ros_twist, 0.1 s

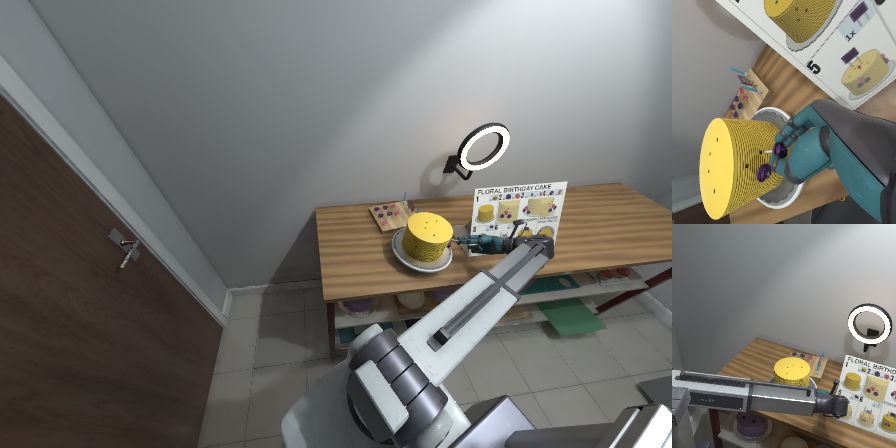R 300 -585 977, 56 81 -17, 54 -51 -67, 19, tips 15 29 122, 23 62 122, 6 65 123, -8 28 64, -17 31 57. Base. Camera 24 130 1655, 62 -33 -71, -47 -88 0

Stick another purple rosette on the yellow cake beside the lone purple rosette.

twist: {linear: {x: 0.007, y: 0.001, z: 0.001}, angular: {x: -0.05, y: 0.07, z: 0.13}}
gripper: {position: 0.005}
thumb: {thumb_x: 0.000, thumb_y: 0.000, thumb_z: 0.000}
index: {index_x: 0.000, index_y: 0.000, index_z: 0.000}
middle: {middle_x: 0.000, middle_y: 0.000, middle_z: 0.000}
ring: {ring_x: 0.000, ring_y: 0.000, ring_z: 0.000}
little: {little_x: 0.000, little_y: 0.000, little_z: 0.000}
cmd_vel: {linear: {x: 0.000, y: 0.000}, angular: {z: 0.00}}
